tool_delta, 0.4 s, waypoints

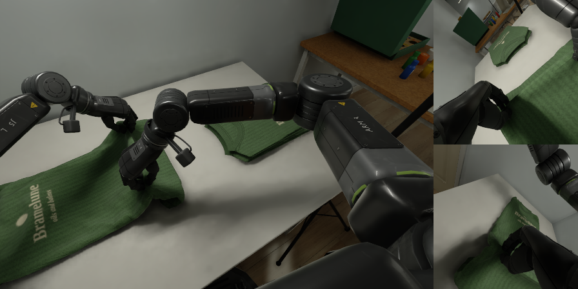R -170 474 245, -1 100 3, -86 0 -50, 2, tips 15 43 122, 21 59 125, 4 59 125, -13 56 122, -28 57 109. L -277 476 428, -5 99 11, -87 1 -50, 2, tips 17 -43 122, 21 -60 125, 4 -59 125, -13 -54 122, -28 -56 109. Base. Head -20 49. Camera 557, 2 79 62, 100 -2 0

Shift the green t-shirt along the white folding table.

R498522466500500500498t503519492i499487495m500495498r500498499l500499500 L495520465499500500498t501482492i499514495m500506497r500501500l500500500 B500500500
